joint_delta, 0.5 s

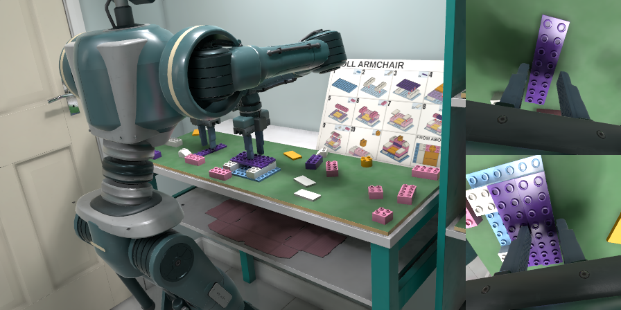R joints 88 14 -109 101 -96 72 -1, 384 -2 60, 0 0 -100, 100 -1 0, 34. L joints 98 50 -125 110 -95 61 54, 413 240 44, 0 1 -100, -10 -100 -1, 38. Torso joints 405. Base. Camera -535 -880 531, 64 68 -35, 69 -71 -12

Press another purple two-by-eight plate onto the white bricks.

R506501506501507506498479 B500500500
